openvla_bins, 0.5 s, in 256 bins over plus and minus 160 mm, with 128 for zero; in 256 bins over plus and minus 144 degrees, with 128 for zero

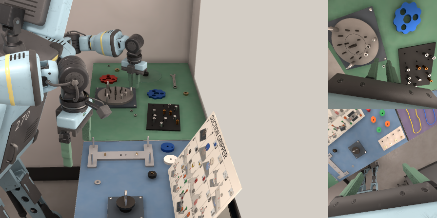R -219 100 1130, -4 87 50, -23 48 -85, 110. L -139 -114 2082, -4 86 51, 91 24 -33, 21. Base. Camera 1047, 4 -87 -50

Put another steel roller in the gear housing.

128 128 128 128 128 128 255 189 165 82 128 128 128 50 128 128 128
